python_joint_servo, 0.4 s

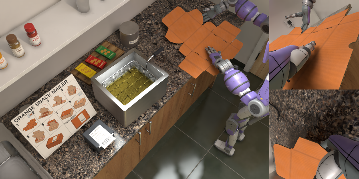R joints 42 13 -2 65 62 -68 93, 611 -120 1002, 39 92 5, 34 -9 -94, 96, tips 15 -12 123, 21 101 125, 4 106 125, -13 107 122. L joints -4 17 -13 117 35 -51 -27, 352 77 873, 21 -18 -96, -73 62 -28, 31, tips 56 -104 74, 27 -143 98, 5 -156 99, -18 -146 96. Torso joints 536. Base. Camera -14 1241 2234, 37 -41 -83, -75 -67 -1
right.servo_j([0.728, 0.218, -0.031, 1.135, 1.079, -1.181, 1.616])
right.gripper.move(0.096)
right.move_thumb(0.015, -0.012, 0.123)
right.move_index(0.021, 0.101, 0.125)
right.move_middle(0.004, 0.106, 0.125)
right.move_ring(-0.013, 0.107, 0.122)
left.servo_j([-0.074, 0.301, -0.232, 2.037, 0.618, -0.885, -0.468])
left.gripper.move(0.031)
left.move_thumb(0.056, -0.104, 0.074)
left.move_index(0.027, -0.143, 0.098)
left.move_middle(0.005, -0.156, 0.099)
left.move_ring(-0.018, -0.146, 0.096)
torso.move(0.536)
base.move(0.000, 0.000, 0.000)

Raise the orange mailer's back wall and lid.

right.servo_j([0.731, 0.218, -0.032, 1.135, 1.078, -1.181, 1.617])
right.move_index(0.021, 0.093, 0.127)
left.servo_j([-0.064, 0.299, -0.242, 1.995, 0.615, -0.872, -0.479])
left.gripper.move(0.029)
left.move_thumb(0.056, -0.103, 0.074)
left.move_index(0.027, -0.142, 0.097)
left.move_middle(0.005, -0.153, 0.103)
left.move_ring(-0.018, -0.145, 0.097)
